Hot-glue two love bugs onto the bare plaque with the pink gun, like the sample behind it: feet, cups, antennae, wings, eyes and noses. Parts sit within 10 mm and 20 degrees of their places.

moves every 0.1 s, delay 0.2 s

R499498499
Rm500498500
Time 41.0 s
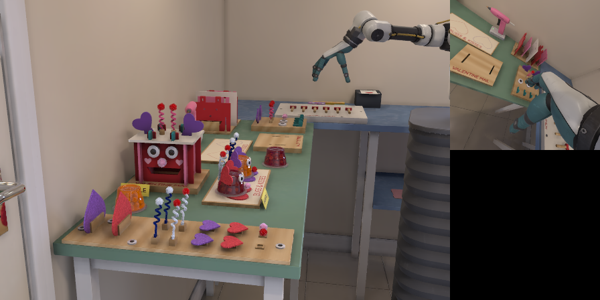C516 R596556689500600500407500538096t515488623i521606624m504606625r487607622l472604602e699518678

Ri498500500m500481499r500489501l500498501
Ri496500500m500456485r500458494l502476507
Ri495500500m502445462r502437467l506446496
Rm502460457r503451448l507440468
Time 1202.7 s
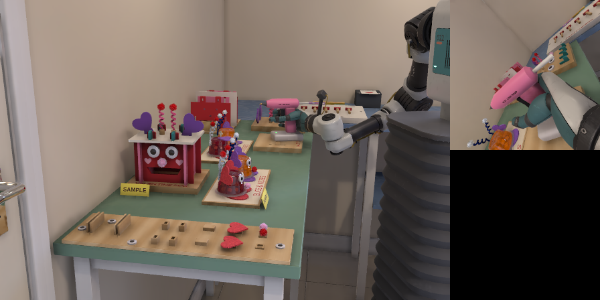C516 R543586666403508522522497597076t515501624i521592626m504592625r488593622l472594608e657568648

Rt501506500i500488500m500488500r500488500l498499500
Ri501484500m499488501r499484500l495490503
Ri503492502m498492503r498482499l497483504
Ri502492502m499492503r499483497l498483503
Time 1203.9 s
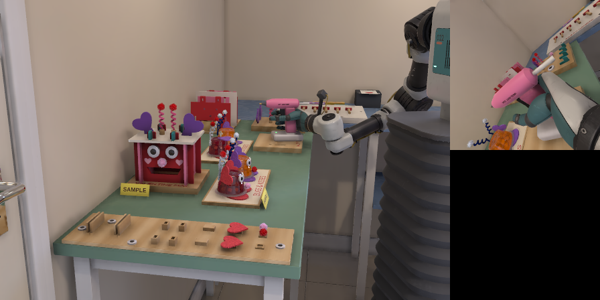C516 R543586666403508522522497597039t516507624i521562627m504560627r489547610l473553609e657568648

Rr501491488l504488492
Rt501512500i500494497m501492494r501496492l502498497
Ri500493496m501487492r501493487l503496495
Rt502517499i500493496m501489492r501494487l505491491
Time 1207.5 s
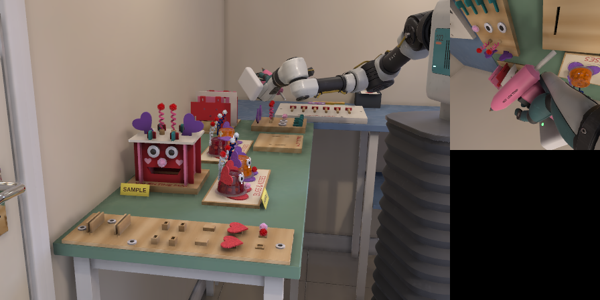C516 R525558686447483583479598506001t516519624i520533603m505537603r491524574l482524584e626550663

R478482505472514527500
R477484500470513526500
R476484495469511525500
R474484488468509524500
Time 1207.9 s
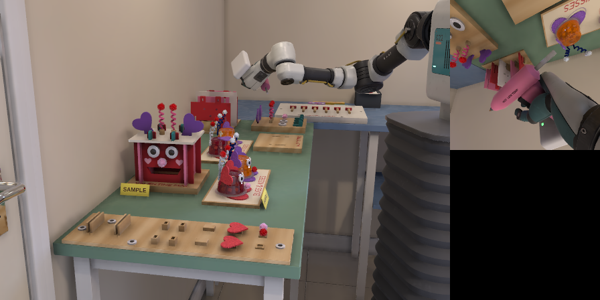C516 R519553691466498594449584483001t516519624i520533603m505537603r491524574l482524584e620551661

R472484481467507523500
R469483472465505521500
R467483463464502519500
R466482453464499517500
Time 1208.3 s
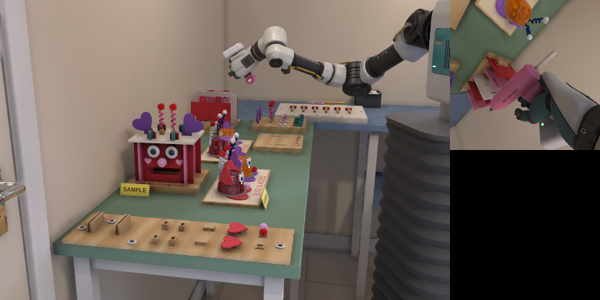C516 R508549686474533591421547461001t516519624i520533603m505537603r491524574l482524584e607552655

R466483446466496515500
R468484442469493511500
R468486440472491508500
R468492442476492505500
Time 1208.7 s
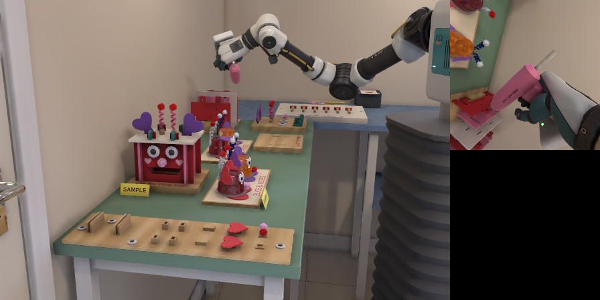C516 R496545671465561571415512448001t516519624i520533603m505537603r491524574l482524584e598553649

R466501447479494502500
R465517459484498497500
R465533475489504491500
R470549491496510485500
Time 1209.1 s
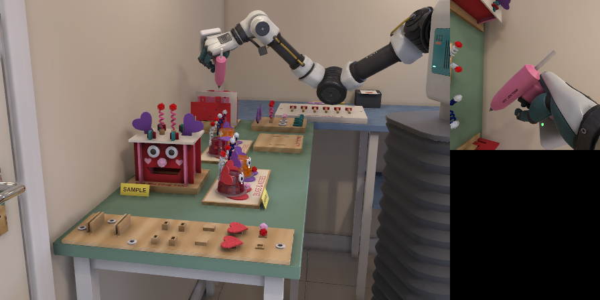C516 R483543648454577544421487441001t516519624i520533603m505537603r491524574l482524584e586555636

R479558503502514480500
R491561508507514478500
R502558508511513477500
R509553505512510477500
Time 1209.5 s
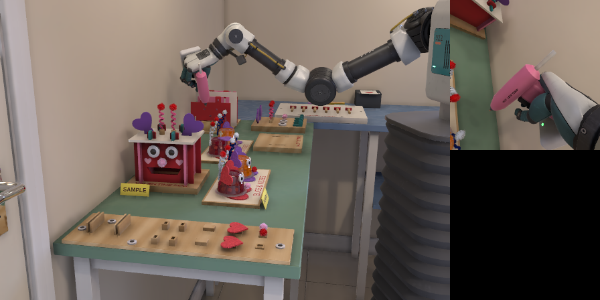C516 R471561642472588540414496450001t516519624i520533603m505537603r491524574l482524584e573552619

R511541502512507480500
R511528501510505485500
R509513500507502492500
R506503500503501497500
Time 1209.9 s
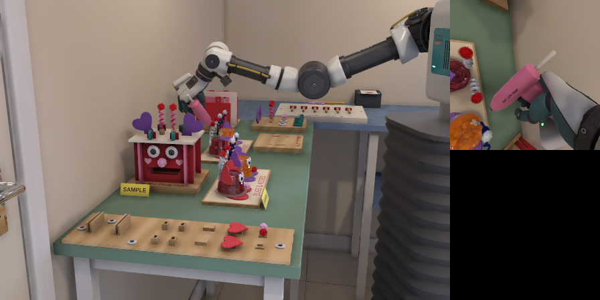C516 R473582645504585553411527463001t516519624i520533603m505537603r491524574l482524584e566545608

hold
hold
hold
hold
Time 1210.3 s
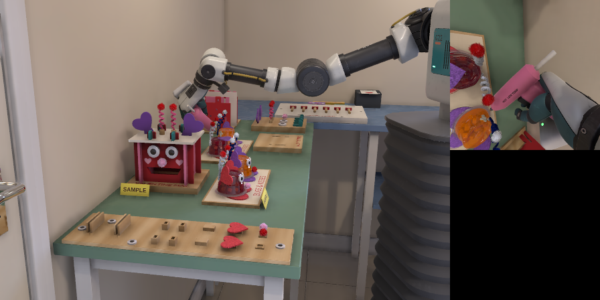C516 R475586645512581557413536467001t516519624i520533603m505537603r491524574l482524584e565544605

hold
R503496499
R504495499
hold
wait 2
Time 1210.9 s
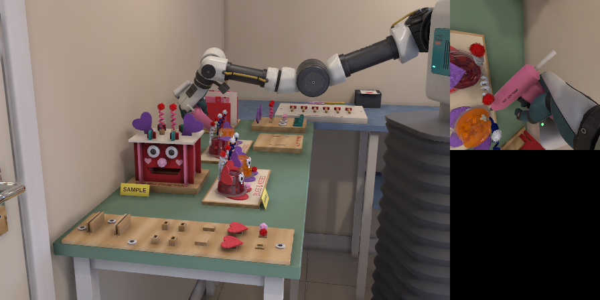C516 R475585645512581557413536467001t516519624i520533603m505537603r491524574l482524584e565544605

Ri500499495m501497493
hold
Ri500499495
Ri500499497
Ri500499495
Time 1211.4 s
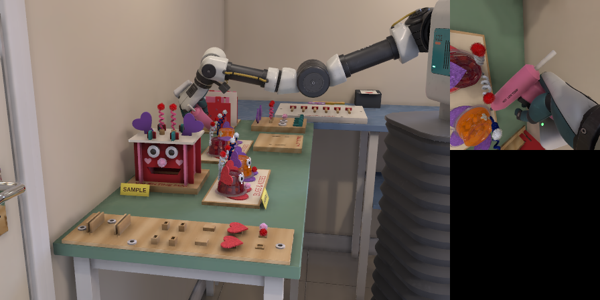C516 R476585645512581557413536467000t516519624i520532599m506535597r491524574l482524584e565545605

Ri499499494m499500498
hold
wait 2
R504503501500500499500
R507508503
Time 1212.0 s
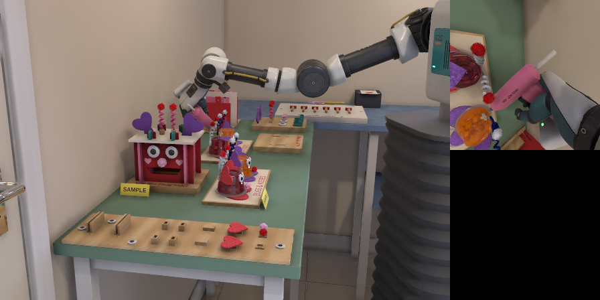C516 R476585645512581557413536467000t516519624i519532595m505535595r491524574l482524584e565545605

R509510505499499498500
R509507505
R507503504
R505500503
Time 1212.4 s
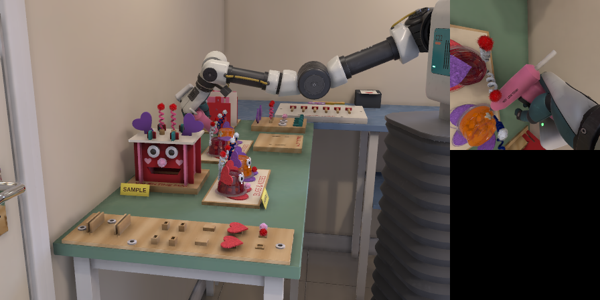C516 R477589647513581557414537466000t516519624i519532595m505535595r491524574l482524584e566546606

R503498501
hold
hold
hold
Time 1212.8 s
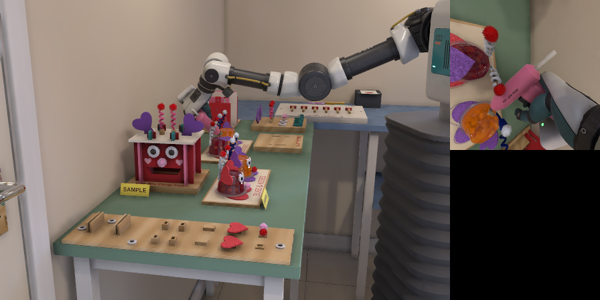C516 R479590648513581557414537466000t516519624i519532595m505535595r491524574l482524584e567548608

Ri500497493m501495489
Rm501494488
hold
Rt500502500m500496493
hold
Ri500499496
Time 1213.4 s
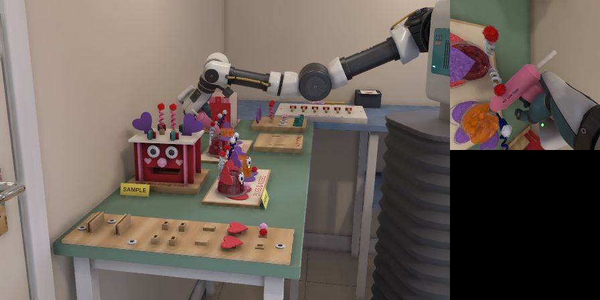C516 R479590648513581557414537466000t516519624i519532592m505533591r491524574l482524584e567548608

hold
hold
hold
Ri500498493m500496489
Rm500495488
hold
Rm500495490
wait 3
